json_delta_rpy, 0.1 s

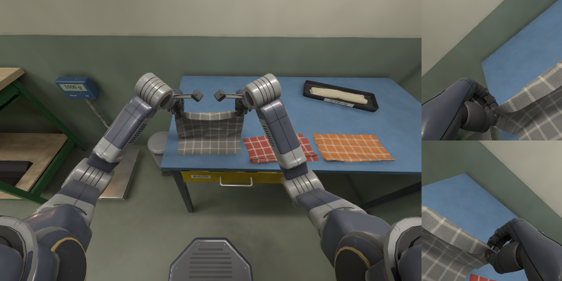R 579 -110 1035, 11 0 -99, 99 -1 11, 0, tips 16 43 122, 21 57 125, 4 55 125, -13 51 122, -27 54 109. L 580 121 1034, 11 0 -99, -99 1 -11, 0, tips 17 -43 123, 22 -57 125, 4 -54 124, -13 -51 122, -27 -52 109. Base. Head 0 52. Camera 110 0 1463, 61 0 -79, 0 -100 0

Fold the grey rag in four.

{"right": {"position": {"x": 6.6, "y": 0.4, "z": -7.3}, "rotation": {"roll": 0.2, "pitch": 0.6, "yaw": 0.0}}, "left": {"position": {"x": 7.5, "y": 0.5, "z": -7.1}, "rotation": {"roll": 0.0, "pitch": 0.7, "yaw": 0.0}}}
